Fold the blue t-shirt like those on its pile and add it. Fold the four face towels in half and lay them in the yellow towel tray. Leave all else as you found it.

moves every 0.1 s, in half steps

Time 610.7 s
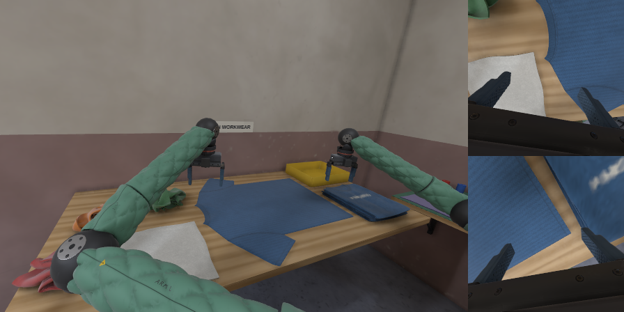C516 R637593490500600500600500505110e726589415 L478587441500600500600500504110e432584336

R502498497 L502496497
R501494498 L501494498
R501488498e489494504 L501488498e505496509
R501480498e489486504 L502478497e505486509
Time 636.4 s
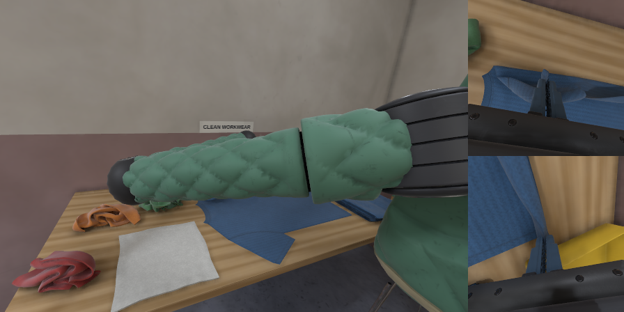C516 R614617556483590539463457583004e737543483 L505591495477583551591501540004e446550364

R507504485506500502500 L517514460503500500500
R504502488 L512510469
R502500494502500501500 L505504484
hold
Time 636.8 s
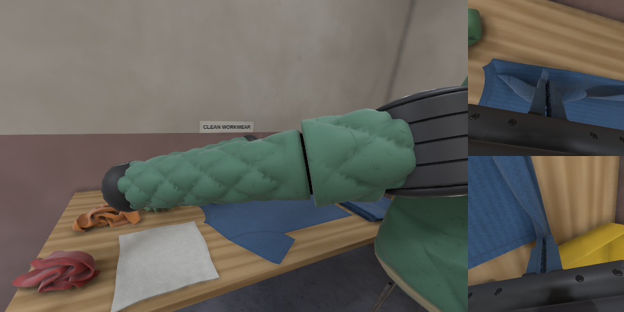C516 R615618554482590541464455582004e739544482 L507594490477582552591500540004e445552359

hold
hold
hold
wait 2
R497496500 L495498509
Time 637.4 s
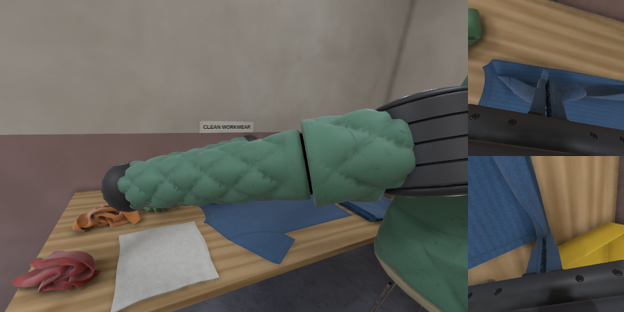C516 R615618555482590541464455582004e739544482 L507594490477582552591500540004e445552359

R498496503498500499500 L488500524497500500500
R495496506497500498500 L483504538
R494498508494500498500 L478506547497500498500e513498536
R494498508494500498500 L474506548497500498500
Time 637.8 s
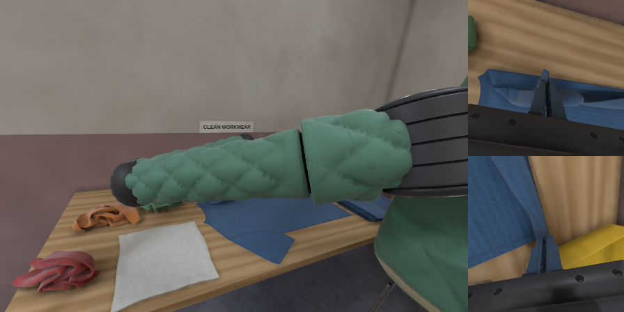C516 R614618557483591537463459583004e737544483 L503595500478584550591500540004e447552364

R495496509495500496500 L474506548496500499500
R495496506495500496500 L477508548496502499500
R495498509494500498500 L475508547497500498500
R495498509494502498500 L475510547497500498500
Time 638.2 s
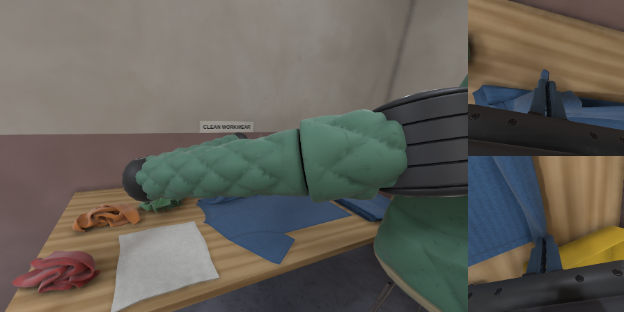C516 R613618559485593533462464585004e733543484 L498598511479586547592500540004e450552371

R494498511494502498500 L476510550497500498500e524502547
R494498511494500498500 L476510550497500498500e524500547
R493498512495500496500 L477512548496500499500e527504547
R493498512495500496500 L475516547496500499500e531508551
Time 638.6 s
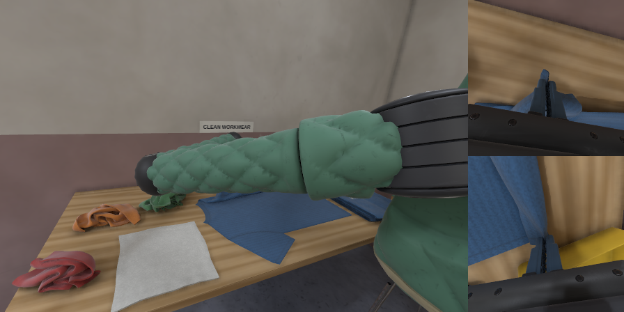C516 R611619562488595529462469587004e729544486 L492601522481588544592501540004e454552380

R493498512496500499500 L477518545e531508548
R493498512496500499500 L477518545498500499500
R494500511495500496500 L477518545497500498500
R494500513495500496500 L477518545497500498500
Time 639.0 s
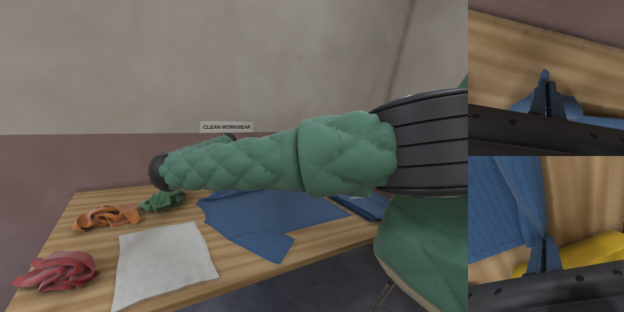C516 R610620565489596525461473588004e725544488 L487606533482589541592500540004e459553388

R493502512494500498500 L476520543497500500500
R493502512492500497500 L478522544
R492504514492500497500 L477524545498500499500
R492504514494500498500 L476524543e544504553
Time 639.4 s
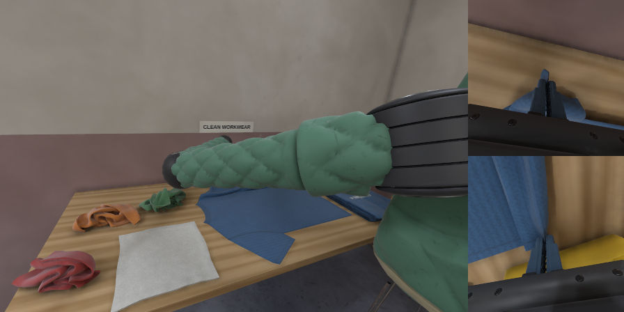C516 R608621569491598520461479589004e720544490 L482613544483590539592500540004e466554396

R493504512495500496500 L479524539500500500500
R494502511495500496500 L482518532
R495502506 L488514521500500500500
R498500503498500499500 L493506509
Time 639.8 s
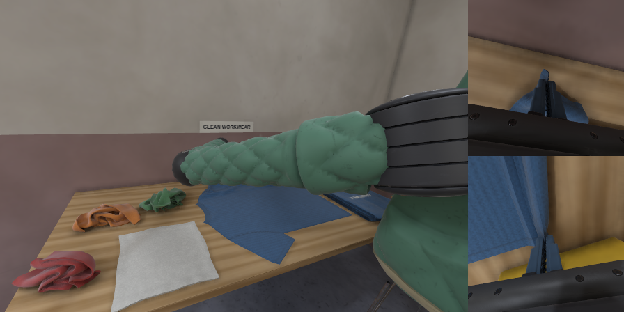C516 R607623572493598517460482590004e715545491 L479617551483591539592500540004e472554403

hold
R500494497
L500496497
hold
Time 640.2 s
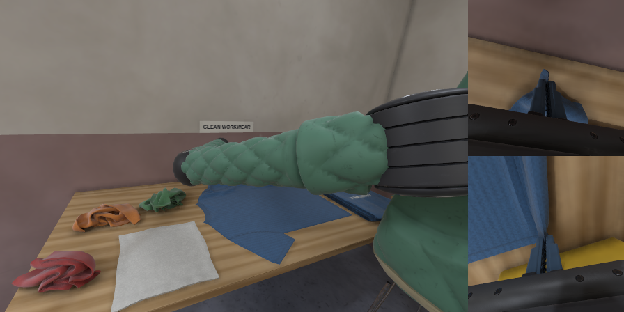C516 R607623572493598516460482590004e715545491 L479617551483591539592500540004e472555403

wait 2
R500498497 L501498498
hold
L500496497
hold
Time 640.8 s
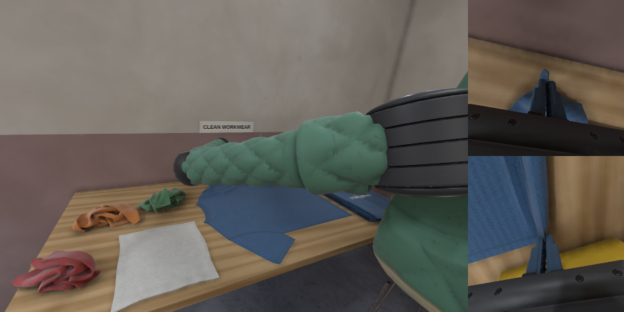C516 R607623572493598516460482590004e715545491 L479617551483591539592500540004e472555403

hold
hold
L499496494
R500494497502500501500e479500507 L504490488
R501492496 L509482479
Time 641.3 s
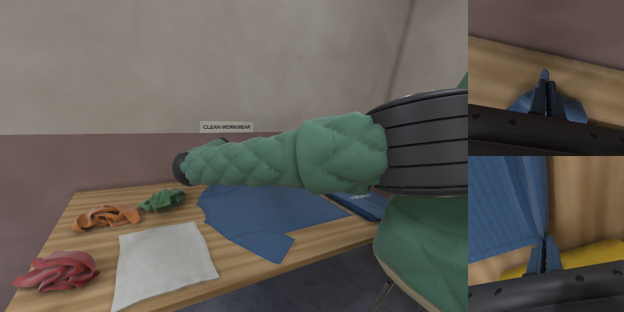C516 R607623572493598517460482590004e715544491 L479616550483591539592500540004e472555403

R501488493505500504500 L515472466
R502490488508500503500 L519468457
R503490490506500502500 L520470452e485498483
R503490490506500502500 L521476451e485498483
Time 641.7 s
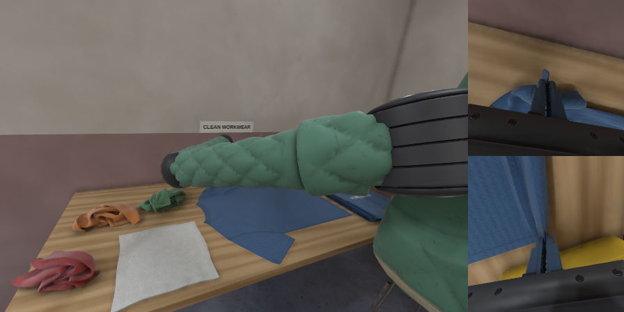C516 R608621570490597521461477589004e718543490 L484610541483590539592501540004e465554396

R503494490508500503500 L520484452498498499500e488502483
R503496490508500503500 L521492451e491508483
R503494490508500503500 L523494449e489508478
R503494487506500502500 L524494447498500499500
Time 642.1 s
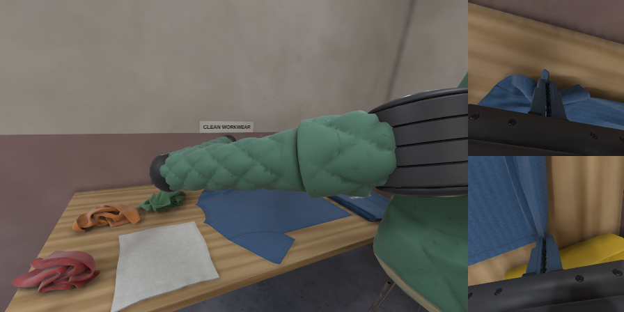C516 R609621568488596527462471588004e722543489 L489609530483591538591500541004e460553388

R504496485506500502500 L524496445497500498500
R506494487508500503500 L522496446495500496500
R506494487508500503500 L522496446
R505496484506500502500 L522496446496500499500
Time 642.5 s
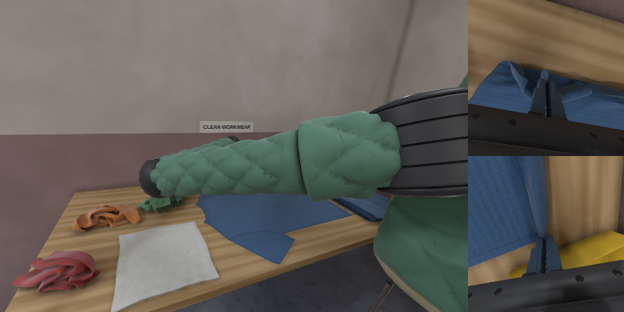C516 R610620566486594531462466586004e726544487 L494608518484592536591500541004e456555381

R505496484506500502500 L522498446496500499500e492502484
R507496485508500503500 L524498447497500498500e492502484
R505496484508500503500 L522500446497500498500e492506481
R507498482508500503500 L524502447e494510482
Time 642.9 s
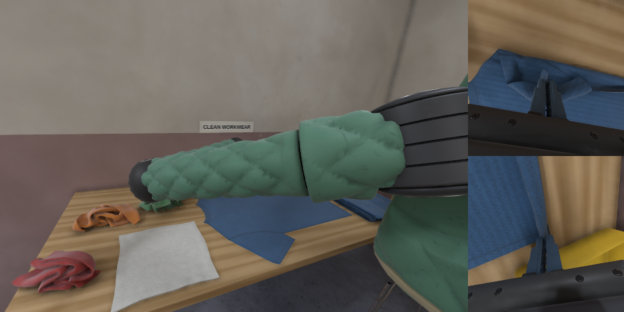C516 R611620562484592536463461584004e731544486 L499609507485593534591500541004e452555374

R507498482508500503500 L521504448497500498500e495512481
R508500481508500503500 L521506448e497512482
R506500479508500503500 L521508448e497508485
R509502479508500503500 L522512446497500500500
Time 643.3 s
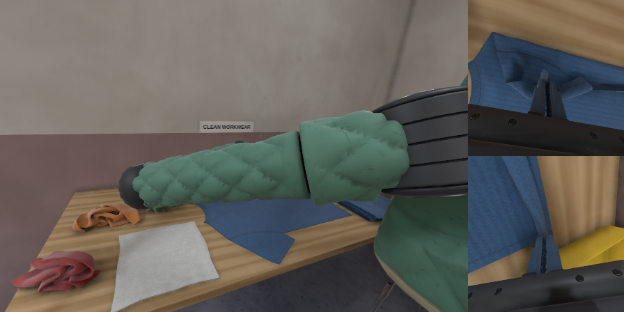C516 R613621558482589541464455582004e735545483 L504611495486593533591500541004e450556368

R509502479508500503500 L524512447
R507502478508500503500 L521512451498500499500
R507502482506500502500 L517510460
R506500487504500501500 L511508470
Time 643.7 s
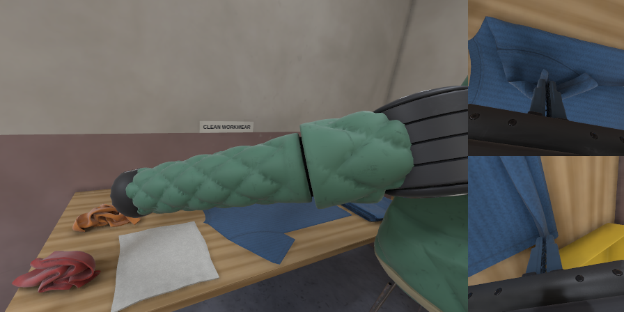C516 R615622555480587545465451580004e739546481 L508614486486594532591500540004e448558362

R503498492 L505504484498500499500
hold
hold
hold
R500496497
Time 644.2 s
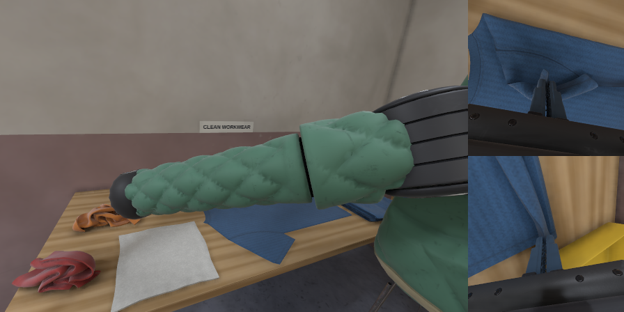C516 R615622554480587546465450579004e740546480 L509614485486594531591500541004e448558361

hold
hold
R501498496502500501500 L502502491503500502500
R502500491503500502500 L505506484506500502500
R504502488506500502500 L509512476509500505500
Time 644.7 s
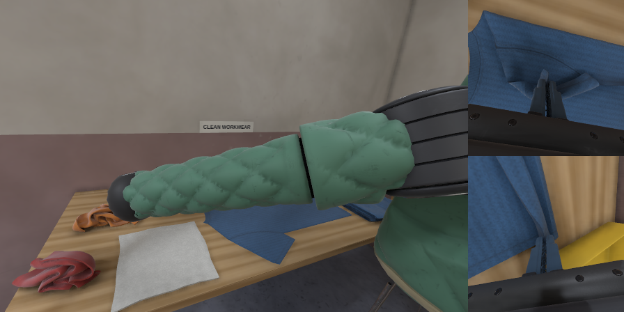C516 R615623553479586547466449579004e741546480 L509615483485593534591500541004e448559360

R505502484508500503500 L511516470512500504500
R505504484508500503500 L515518468512502504500e498512480
R505504484508500503500 L512516469513502506500e499510482
R506506487508500503500 L511516470513500506500
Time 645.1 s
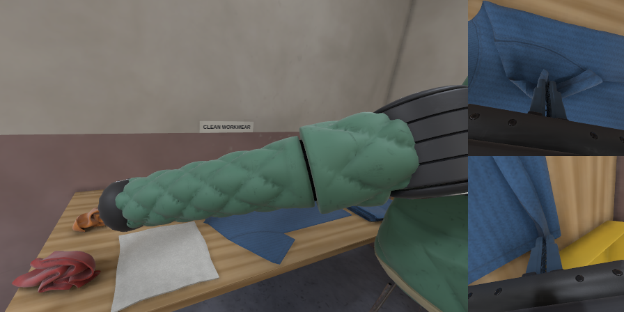C516 R617624550477583551467444576004e744548478 L512620476481588543592500540004e446561353

R506506487508500503500 L514518470512500504500
R505506484508500503500 L512518469511500506500
R505504484508500503500 L512518469512500507500
R506502487508500503500 L512516472513500506500
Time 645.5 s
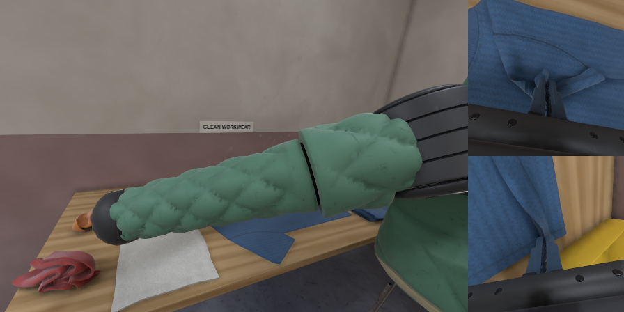C516 R618626547475579556469439573004e747550475 L515624470478583551592500540004e446564347

R506504487508500503500 L512518472512500504500
R504504488506500502500 L509512476509500505500
R503502490504500501500 L508508481508500503500
L503504490
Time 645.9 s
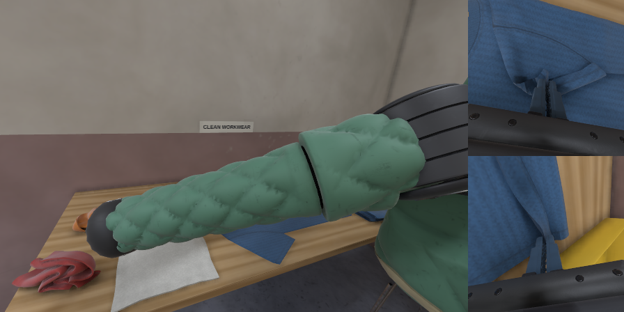C516 R619627545474577559469436570004e749551474 L517627466475579556592500540004e446568342

hold
hold
hold
R501494498500500500511 L501496496500500500514
R502492494501500498521 L501496493500500500524
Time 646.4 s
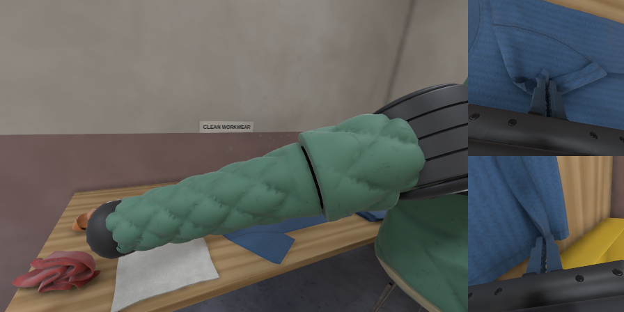C516 R619627545474577558469436570004e749551474 L517627466475579556592500540004e447568342

R506488487 L503492487e498494503
R509482479498500499503 L507486478500500500506e496492499
R512472469494500498500 L515472466498500499500e494490495
R516464461490500497500e509476502 L518462458494500498500
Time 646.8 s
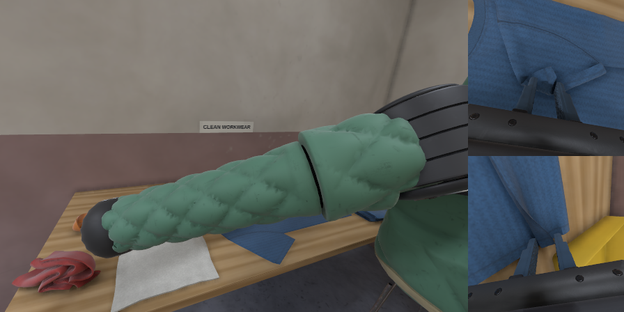C516 R621624541475578557468438572028e752549473 L519624461476579556592500540029e445566340

R517460460488500496500e508472503 L517460460492500497500
R517462460485500493503 L516460464491500495504
R516464461483500492500 L513462467487500494500
R514462463483500492500 L511462470485500493500
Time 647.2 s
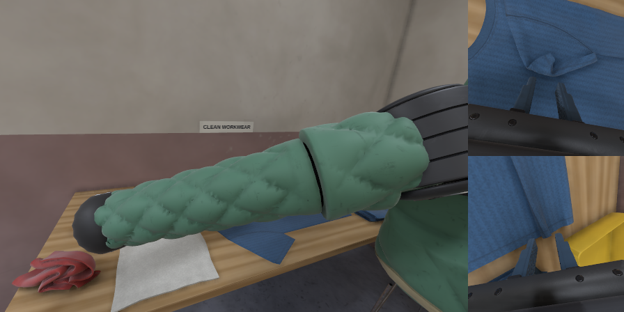C516 R625616533479585549466447578031e755543472 L522616453478584550592500540033e443562339

R514460463481500492500 L511460470483500492500
R516458461479500491500 L510458472479500491500
R517454462477500490500 L510458472475500490500
R516456464476500488500 L507458475473500489503
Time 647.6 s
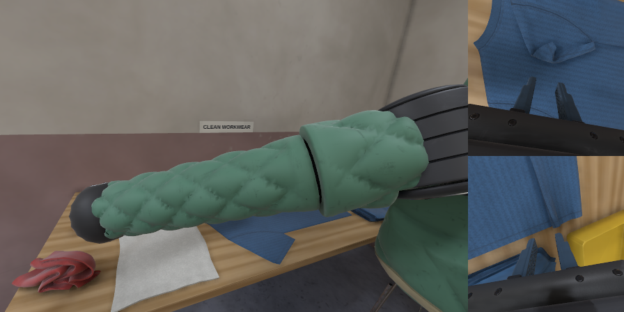C516 R628607525485592535463462585031e757537472 L525607447484592536592500540033e442557341

R511464470479500491500 L505466481477500490500
R506474479485500493500 L503476487483500492500
R504484488491500495500 L502486491491500495500e498490512
L501494496
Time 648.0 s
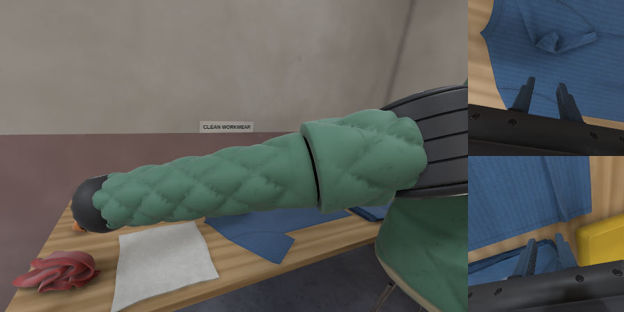C516 R630602520489596524461474588031e757534473 L525602444490596524592500540036e441554343

hold
hold
hold
hold
R507502482498500499500 L508502481
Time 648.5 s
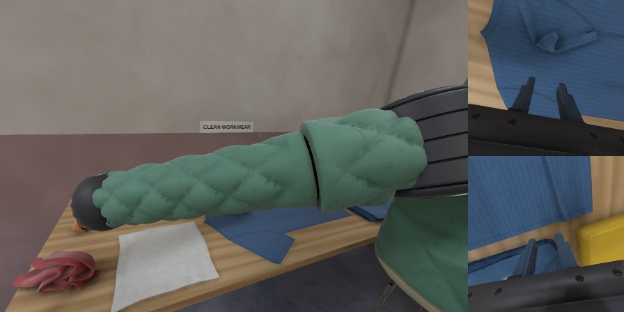C516 R630602520490597524461474588031e757534473 L526602444490597524592500540036e441553343

R516506464494500498500 L517506460498500499500
R524512445492500497500e508498493 L527512437496500499500
R528516430489500494500 L535516423496500499500
R533520424487500494500 L538518417497500498500
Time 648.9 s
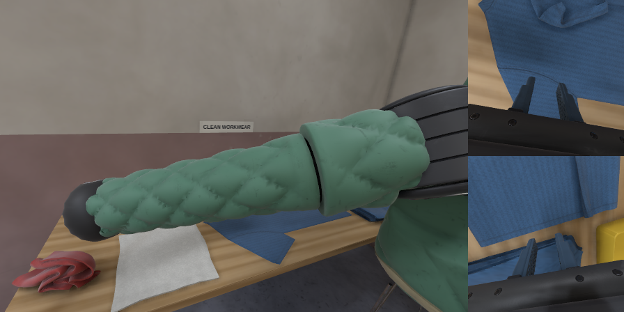C516 R636606507493598517460482590031e761534470 L532605430491597522592500540036e441555338

R531520425487500494500 L536518419497500498500e502510476
R533522424487500494500 L539520416494500498500e502512478
R533522427487500494497 L535520421494500498500e503514480
R531520425487500494500 L524514447
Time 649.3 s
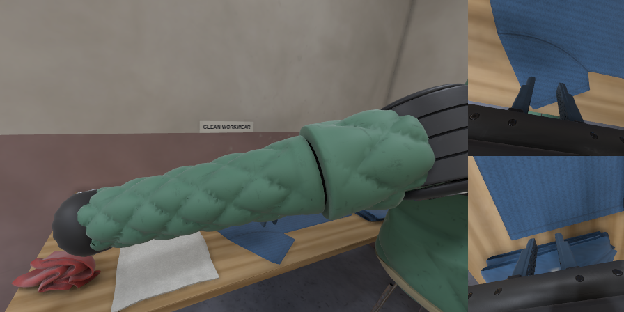C516 R643611491497600507460492591031e766534465 L540610413492598519592500540036e441558332

R529518428489500494500 L509504479
R518510455492500497500
R506502487
R500498497
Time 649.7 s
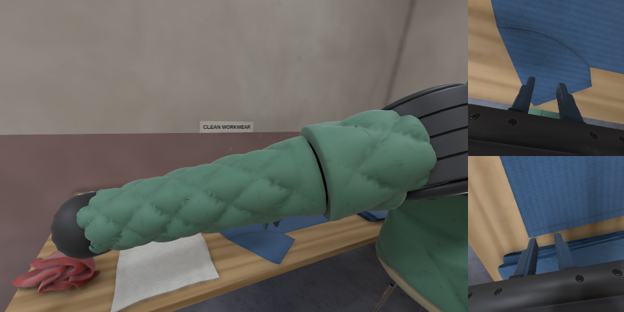C516 R646613484499600503460497591028e769535463 L540610412492598518592500540036e441558331

hold
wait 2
R500496500
R498498503 B498500500
R494498508 B495500500
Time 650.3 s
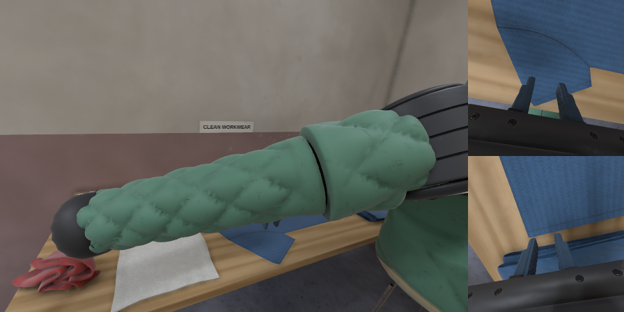C516 R646613484499600503460497592028e769535462 L540610412492598518592500540036e441558331

R494496511 B493500500
R494496513 B491500500
R491496518 B488500500
R488496521 B487500500
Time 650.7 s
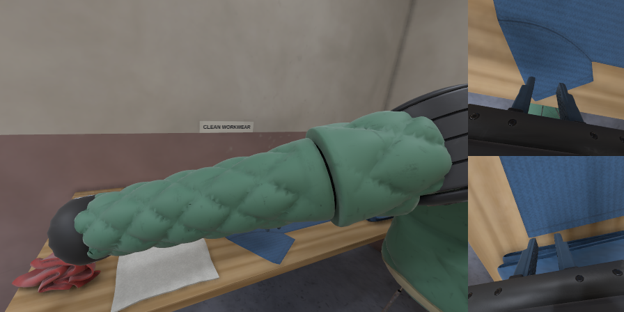C516 R646613484499600502460497592028e769535460 L542610408492598518592500540036e443558327

R488496524 B486500500
R487498526 B485500500
R488498524 B486500500
R488498524 B486500500
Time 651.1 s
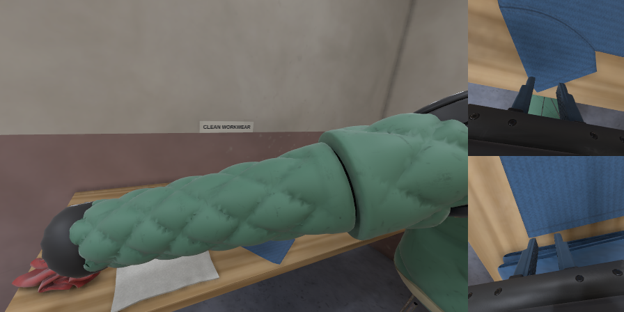C516 R646613484499600502460497592028e768536457 L545610402492598518592500540036e445558322

R488498524e478498518 B486500500
R489496520e479498517 B487500500
R491496518 B488500499
R492496514 B490500499
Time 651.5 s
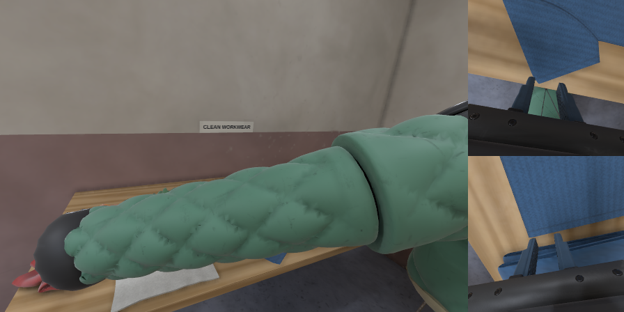C516 R646613484499600503460497592028e768536454 L547610397492598518592500540036e447558317

R494498511 B493500500
R497498508 B495500500
hold
hold
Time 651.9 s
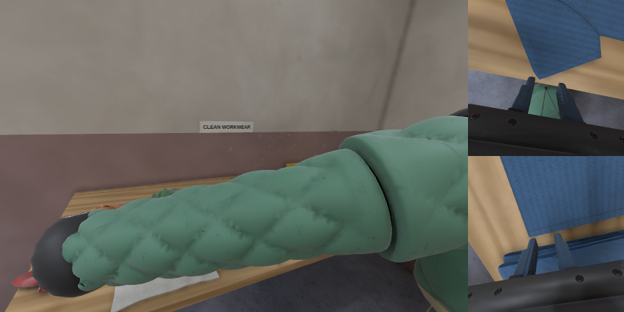C516 R646613483499600503460497592028e768536453 L548610395492598518592500540036e448558314

hold
R502508494 L500510500
R506520489 L498524503500500500497
R510534485498500499500 L498540506
